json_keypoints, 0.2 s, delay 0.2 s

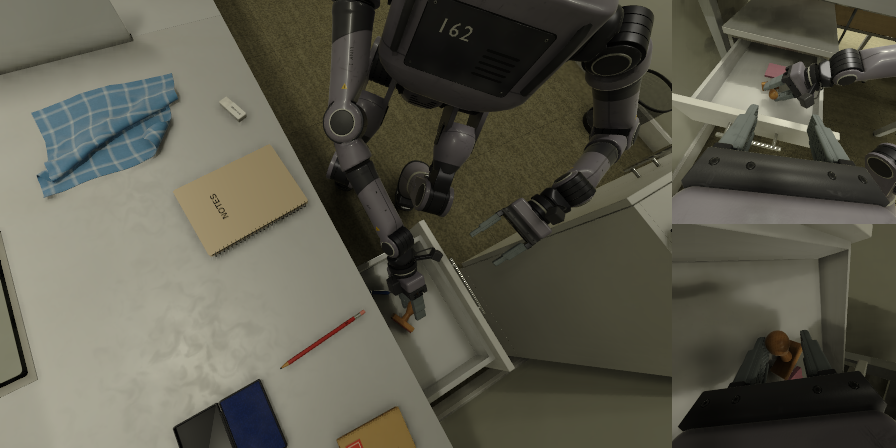R 568 125 35, 53 55 -64, 46 45 77, 46. L 407 210 190, 67 -51 -54, -63 -78 -4, 70. Camera 706 -146 848, -34 1 -94, -30 95 12
{"right": {"points": [503.9, 58.5, 112.0, 552.6, 109.9, 9.7, 582.7, 139.4, 59.9]}, "left": {"points": [326.9, 271.5, 254.8, 378.7, 175.1, 188.3, 435.2, 244.7, 191.9]}}

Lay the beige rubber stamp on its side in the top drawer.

{"right": {"points": [477.4, 49.5, 139.3, 534.0, 97.0, 39.2, 565.0, 123.2, 90.6]}, "left": {"points": [325.3, 273.0, 222.2, 377.6, 179.4, 152.2, 432.0, 250.6, 155.0]}}
